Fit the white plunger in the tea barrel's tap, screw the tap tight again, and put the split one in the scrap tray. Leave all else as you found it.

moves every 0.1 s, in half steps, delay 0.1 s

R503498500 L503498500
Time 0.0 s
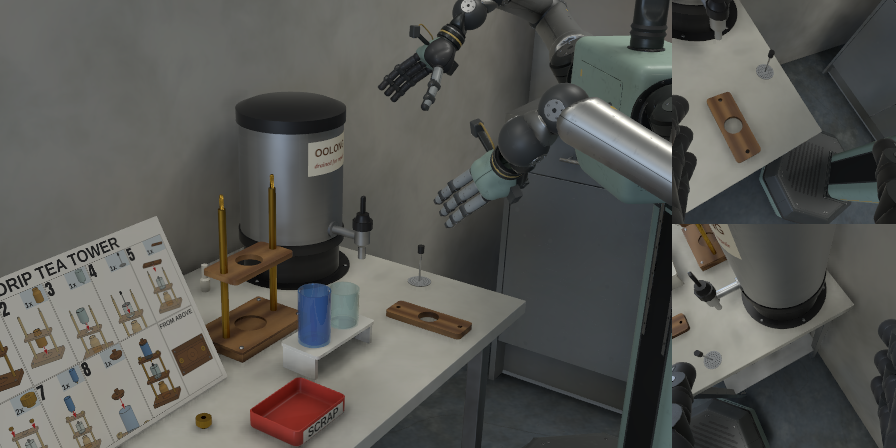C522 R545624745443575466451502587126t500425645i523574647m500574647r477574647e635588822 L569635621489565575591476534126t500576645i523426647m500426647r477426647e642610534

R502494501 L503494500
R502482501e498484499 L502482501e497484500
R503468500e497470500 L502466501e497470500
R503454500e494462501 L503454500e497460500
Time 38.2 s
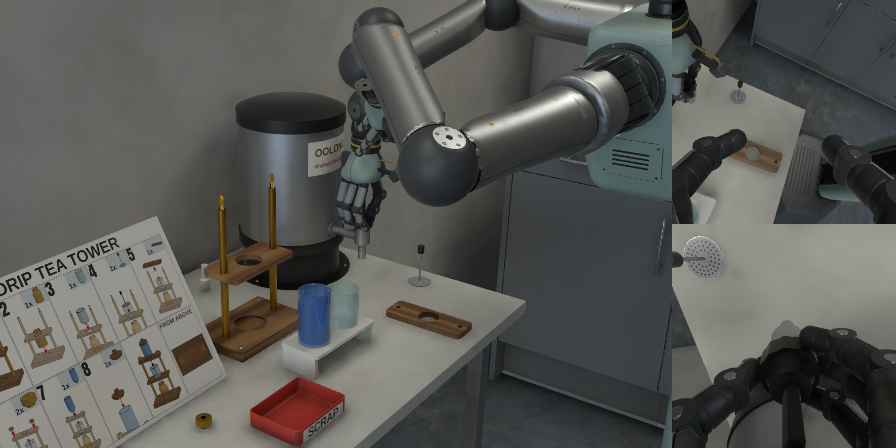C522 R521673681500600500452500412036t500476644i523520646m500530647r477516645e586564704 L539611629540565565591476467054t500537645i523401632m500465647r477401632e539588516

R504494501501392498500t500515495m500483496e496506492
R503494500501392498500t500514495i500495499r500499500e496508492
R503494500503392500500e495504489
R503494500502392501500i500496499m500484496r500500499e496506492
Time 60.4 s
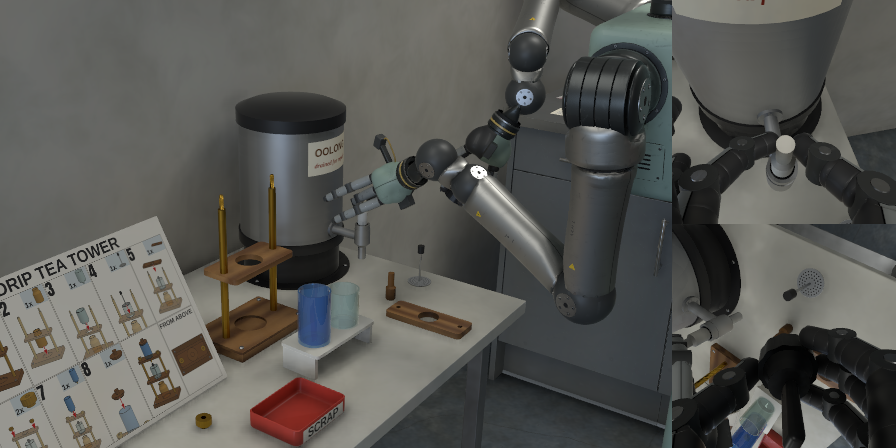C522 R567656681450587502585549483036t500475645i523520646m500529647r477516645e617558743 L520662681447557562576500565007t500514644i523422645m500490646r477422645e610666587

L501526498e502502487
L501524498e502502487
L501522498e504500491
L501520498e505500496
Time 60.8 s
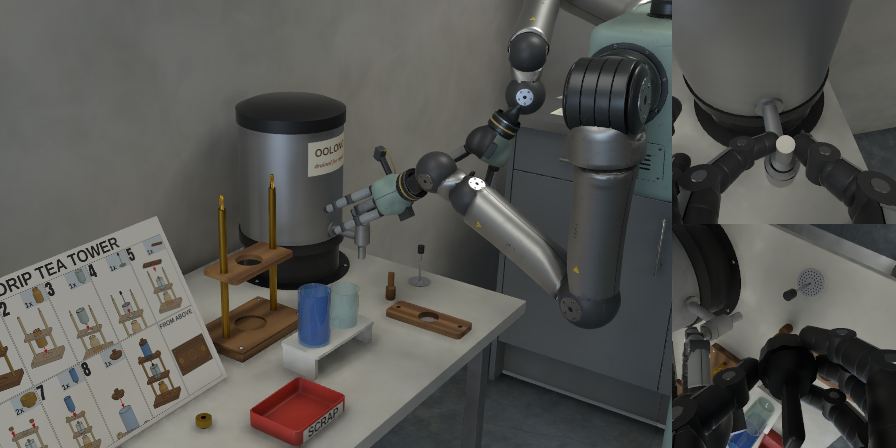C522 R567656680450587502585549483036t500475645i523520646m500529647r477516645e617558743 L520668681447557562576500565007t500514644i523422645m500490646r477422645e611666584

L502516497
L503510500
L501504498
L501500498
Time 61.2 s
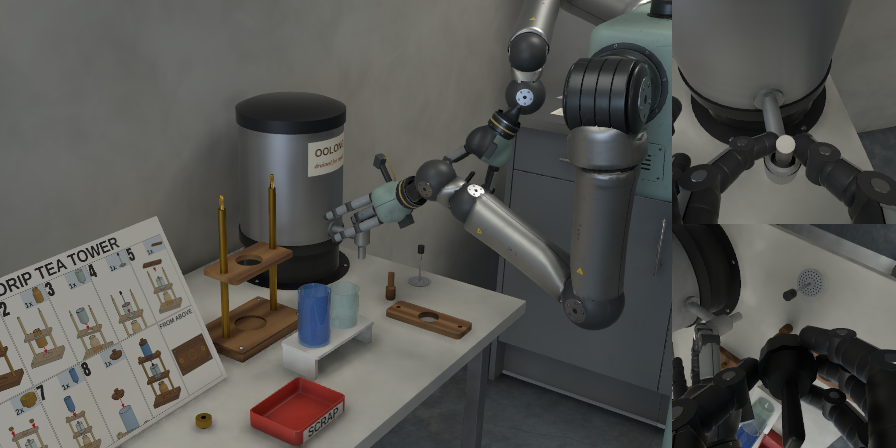C522 R567656681450587502585549483036t500475645i523520646m500529647r477516645e617558743 L520671681447557562576500565007t500514644i523422645m500490646r477422645e612666584

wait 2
Lt500495498m500508497
Lt500501500m500501500
L501496498m500499500
hold
Lt500501500m500499500
hold
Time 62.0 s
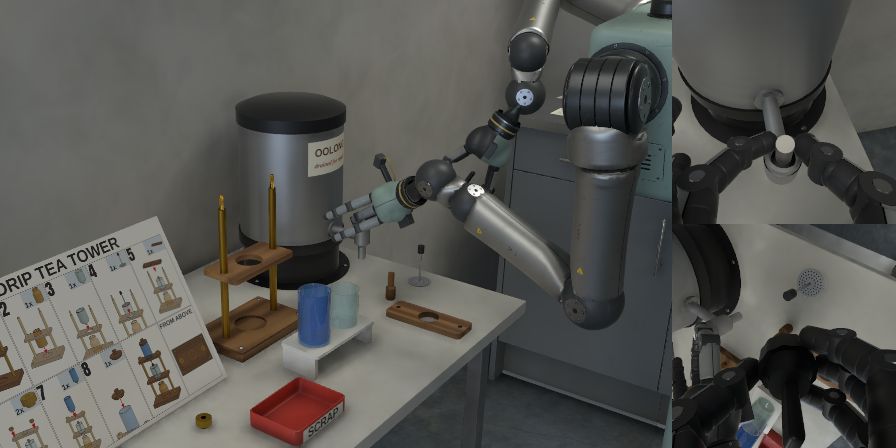C522 R567656681450587502585549483036t500475645i523520646m500529647r477516645e617559743 L520670681447557562576500565011t500516645i523422645m500487647r477422645e612666584

Lt500505500i500498499m500495500r500498499
L501496498t500508500i500487493m500491500r500488493
L501480498t500507500i500486492m500492500r500483491
R498498499 L504466495t500504500i500486492r500484490
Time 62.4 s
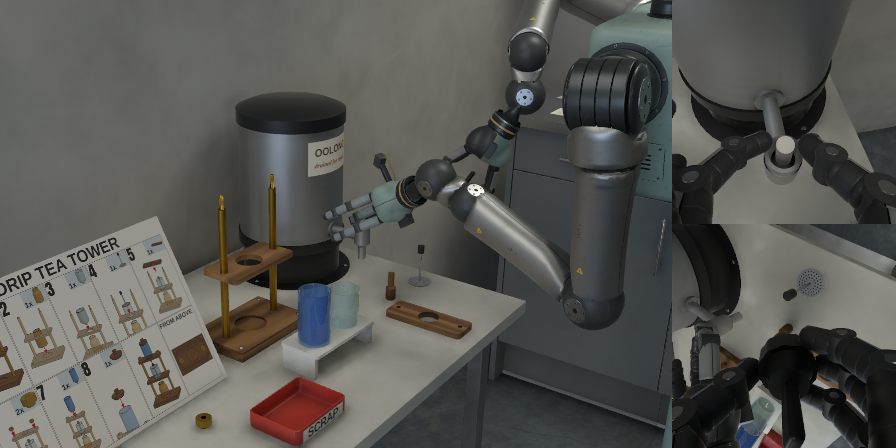C522 R567656681450587502585549483036t500475645i523520646m500529647r477516645e617558743 L520669681447557562576500565024t500522645i523413640m500481647r477413640e611666584

R481498506499500494500 L510470490498500499500t500501500i500487491r500487490
R461498514499500487500e503494500 L520484480497498498500i500490492r500494495
R438496524500500480500e495492494 L530506465496494495500
R419496528499500474500e478492482 L542524452496494495500i500496496
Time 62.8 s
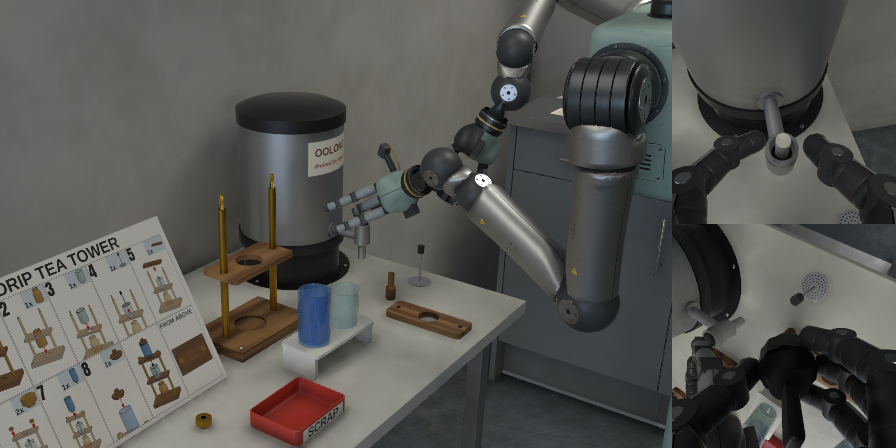C522 R559656684458591502589541483036t500475645i523520646m500529647r477516645e617557742 L524666677447559560575500567027t500523645i523401633m500479647r477403634e609667580

R406498524498500469500 L552536441495492494500i500497498e515500432
R403498514498500469500 L556542437493492493500r500496496
R403500494499500470500 L553548437492492494500i500496496
R406502477500500473500 L551552446494494495500
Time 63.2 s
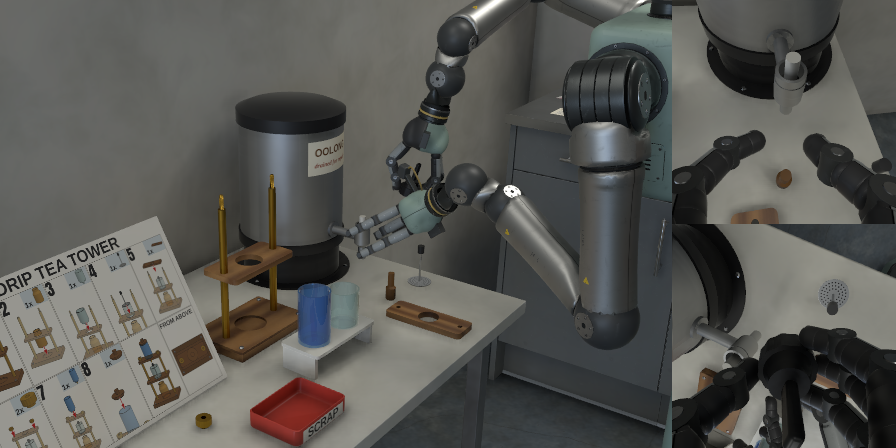C522 R538657687481598501597519483036t500475645i523520646m500529647r477516645e604557731 L536675664446565554571500571027t500523645i523399631m500479647r477402634e615666565

R416504459499500477500 L539552459495496496500i500498498r500498498
R425508451500502480500 L527548473497496498500e524488460
R440514457501502486500 L515538486e510492473
R455518467500500490500 L509528494e504496484
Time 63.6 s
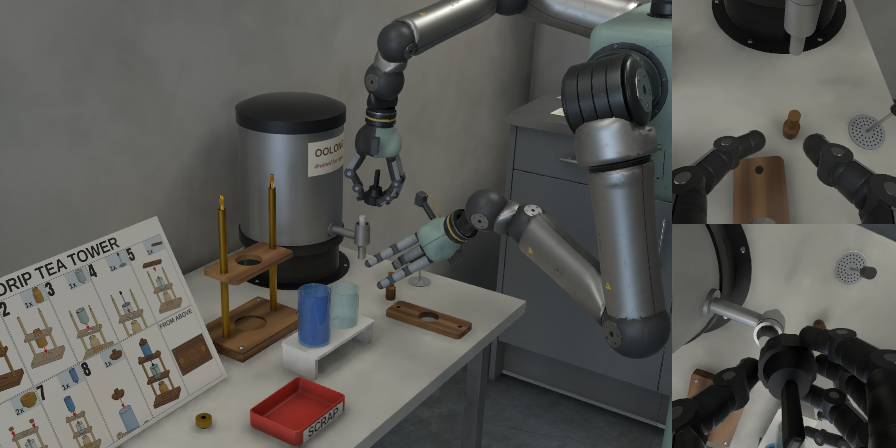C522 R522659677497600500598503483036t500475645i523520646m500529647r477516645e588562708 L542686657446567551569500573027t500523645i523397629m500479647r477404635e622663556

R476522482 L506514499
R492520494500500500500
R502512501 L504498501
hold
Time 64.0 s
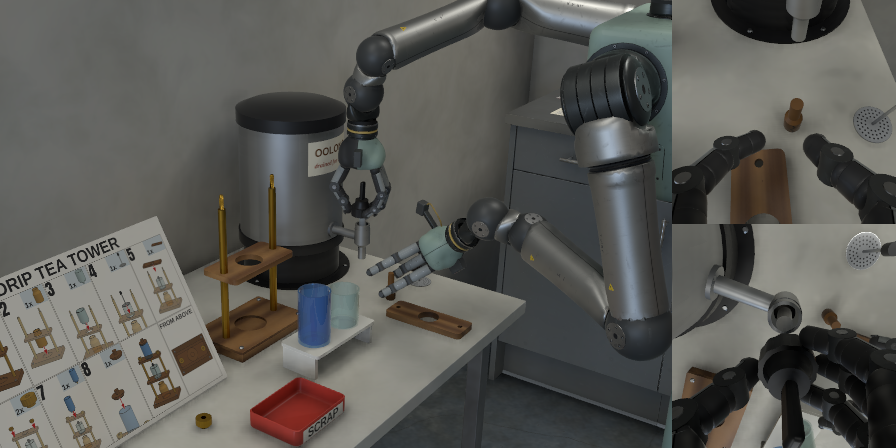C522 R519664675500600500599500483036t500475645i523520646m500529647r477516645e584566701 L542688657446567551569500573027t500523645i523397629m500479647r477404635e622663555

R502498501
hold
hold
hold
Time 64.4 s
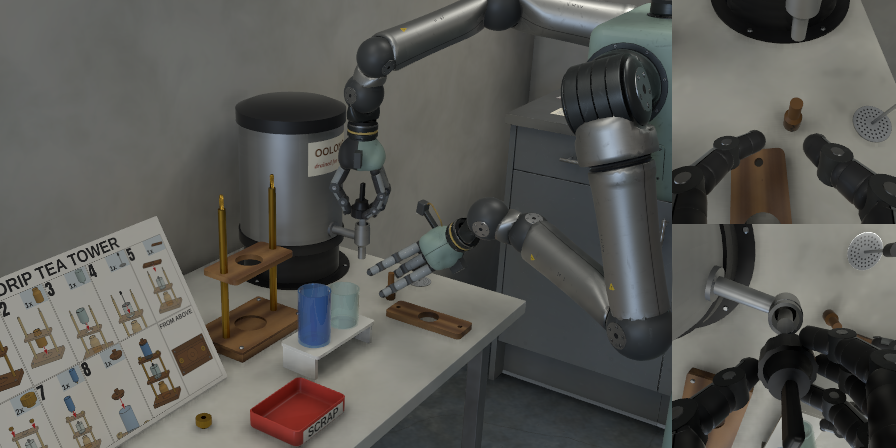C522 R519664675500600500599500483036t500475645i523520646m500529647r477516645e584566701 L542688657446567551569500573027t500523645i523397629m500479647r477404635e622663555

L503500502
R503498502
hold
L502498501
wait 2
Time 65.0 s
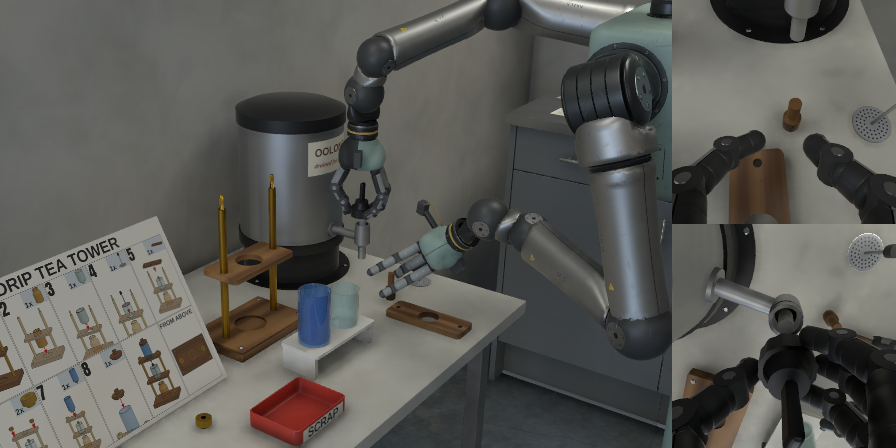C522 R519664675500600500599500483036t500475645i523520646m500529647r477516645e584566701 L542688657446567551569500573027t500523645i523397629m500479647r477404635e622663555

R507500515
R509504529
R507512527
R506518516
R504518508
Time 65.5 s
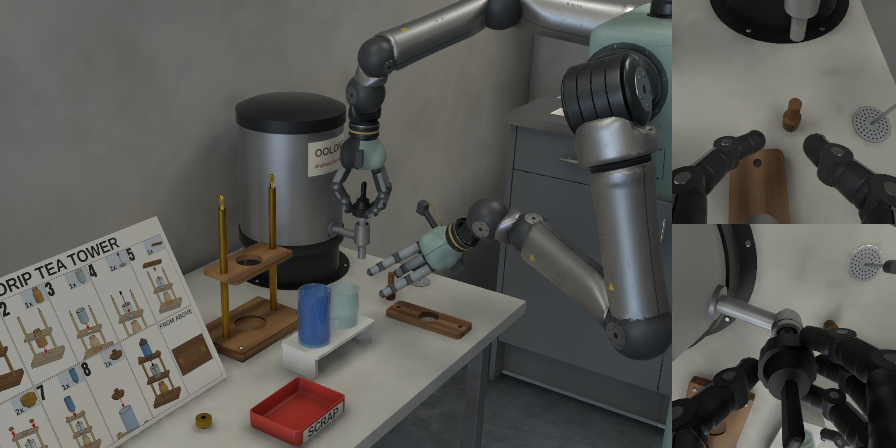C522 R519666680500600500599500483036t500475645i523520646m500529647r477516645e585567705 L542688657446567551569500573027t500523645i523397629m500479647r477404635e622663555

R504514501
R503512500i500498500
R503510500
R503506500
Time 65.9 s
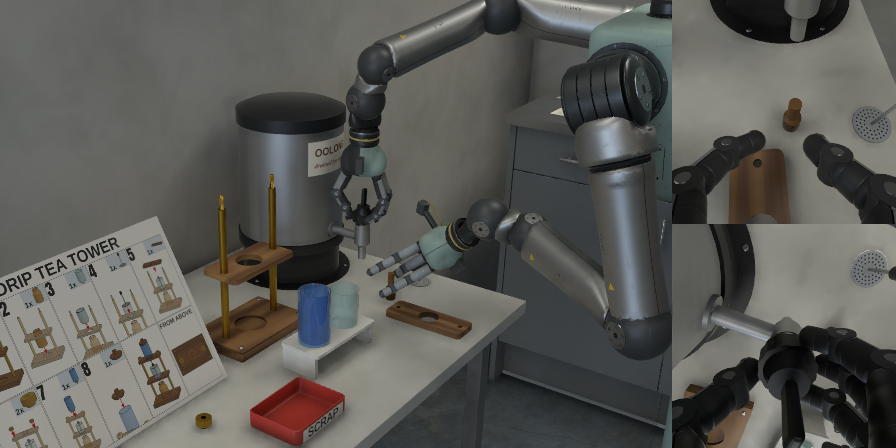C522 R520669680500600500599500483036t500475645i523520646m500529647r477516645e585569705 L542688657446567551569500573027t500523645i523397629m500479647r477404635e622663555

hold
hold
R503502500
R503508500
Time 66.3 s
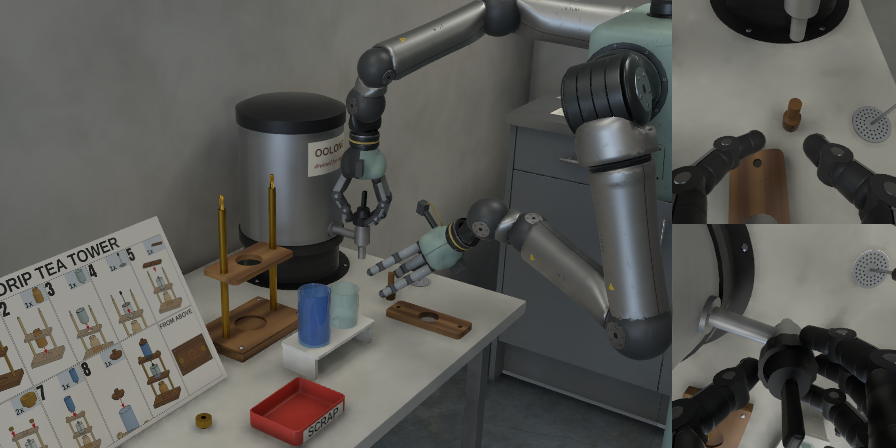C522 R520671680500600500599500483036t500475645i523520646m500529647r477516645e585569705 L542688657446567551569500573027t500523645i523397629m500479647r477404635e622663555

R502510501
R502508501500504500500
R503504502500516500500
R503504502500534500500
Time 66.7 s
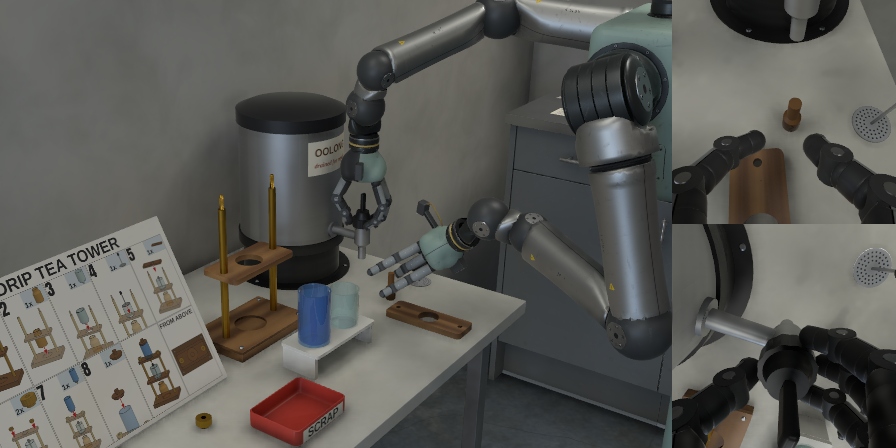C522 R520672680500600500598500478036t500475645i523520646m500529646r477516645e585571704 L542688657446567551569500573027t500523645i523397629m500479647r477404635e622663555

R504504505500566500500
R504504505500592500500
R505504506499606502500e503520510
R508504506499608502500e504510508
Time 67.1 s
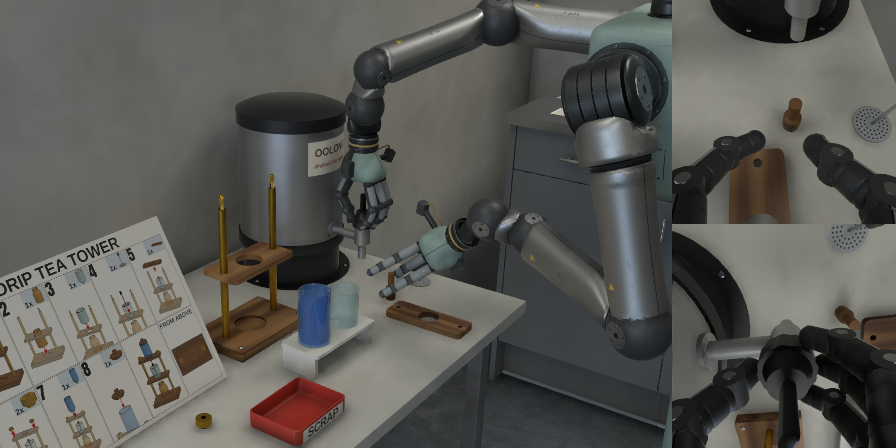C522 R520672680500600500567500426036t500475645i523520646m500529646r477516645e585575706 L542688657446567551569500573027t500523645i523397629m500479647r477404635e622663555

R508504506500608500500e501504506
R509502504500606500500e501500506
R510504503500608500500e501504506
R510504503498608499500e500504503
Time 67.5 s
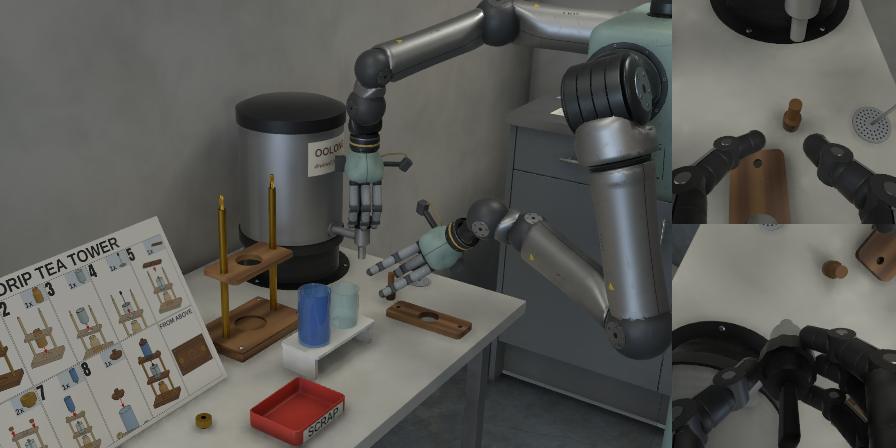C522 R520672681499600500493500400036t500475645i523520646m500529646r477516645e585575707 L542688657446567551569500573027t500523645i523397629m500479647r477404635e622663555

R510502503498608499500e500500503
R510502500500608500500e500504503
R510504500500606500500e500504503
R510502497498608499500e500500503
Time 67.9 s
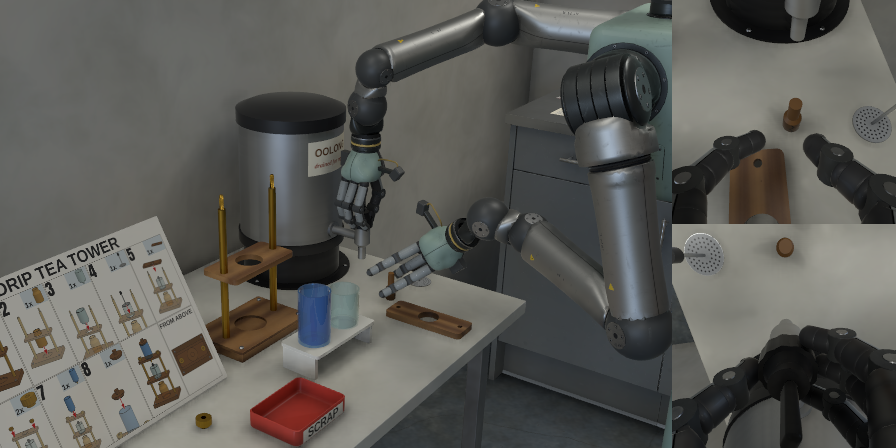C522 R521672681500600500423500436036t500475645i523520646m500529646r477516645e586574708 L542688657446567551569500573027t500523645i523397629m500479647r477404635e622663555

R508502496498606499500e498504499
R508502496498608499500e498504499
R506504495500608500500e497510500
R505504494500608500500e498522496
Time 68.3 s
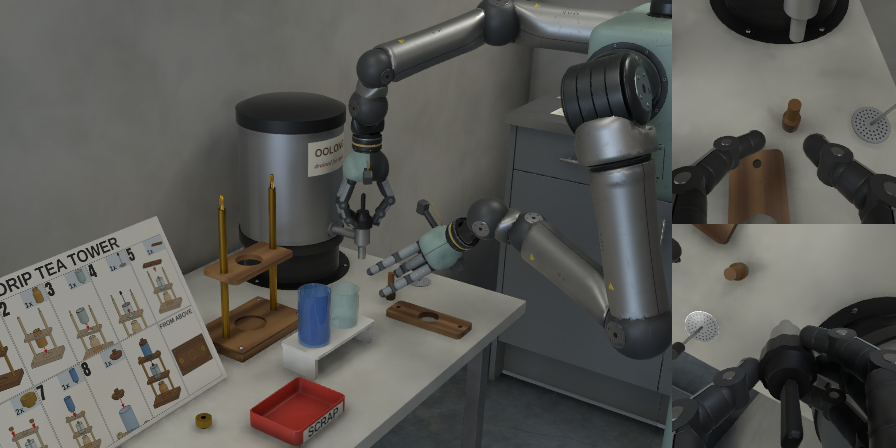C522 R521672681500600500401500511036t500475645i523520646m500529646r477516645e586575708 L542688657446567551569500573027t500523645i523397629m500479647r477404635e622663555

R504502495497608500500e498514496
R501502496497600500500 Le499500502
R501504496500562500500e496512495
R501502498500522500500
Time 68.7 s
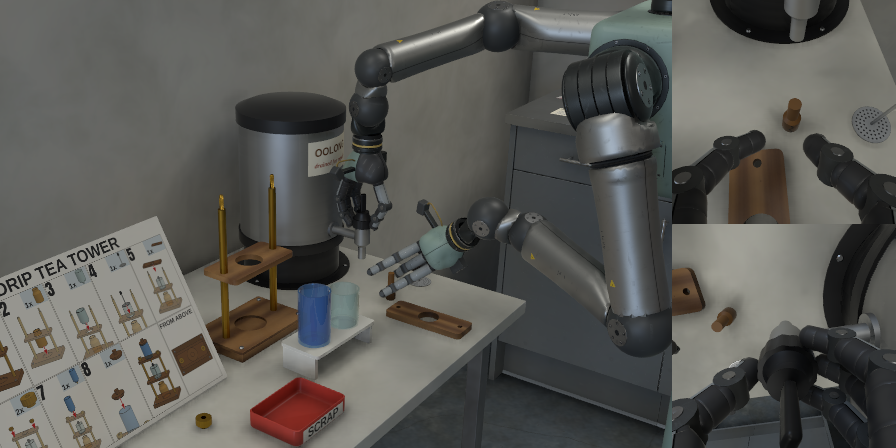C522 R521672680500600500429500570036t500475645i523520646m500529646r477516645e586578708 L543688657446567551569500573027t500523645i523397629m500479647r477404635e622663555

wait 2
Rt500508498m500489498r500501500
R500500500t500503499i500499500m500496499r500501500
R499500502t500499500i500501500m500501500
R499500502
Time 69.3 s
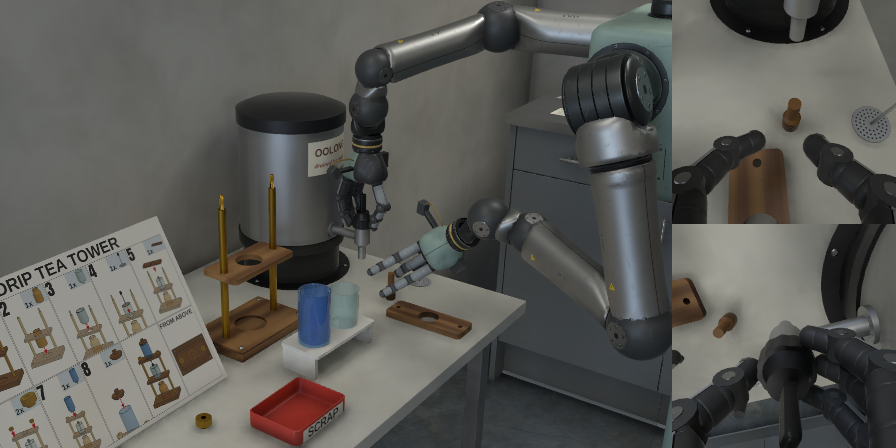C522 R521672680500600500430500571037t500474645i523520646m500529646r477517645e586578708 L542688657446567551569500573027t500523645i523397629m500479647r477404635e622663555

R499500502i500502500m500501500r500501500
R499498502500492500500t500500499i500502500m500502500r500502500
R499496502500456500500t500498500i500504500m500504500r500504500
R500496503502416501500t500494499i500509500m500507500r500510500
